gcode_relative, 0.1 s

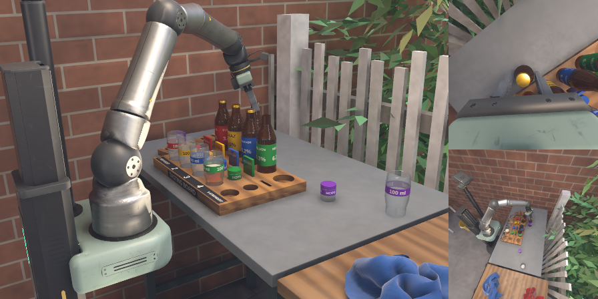R 598 253 174, 29 -17 -94, -50 -87 0, 48. Base. Camera -235 -1000 522, 47 83 -32, 86 -50 -3

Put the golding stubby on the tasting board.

G91 G1 X0.0 Y-0.1 Z0.0 A0.5 B-0.1 C0.0 S19.8
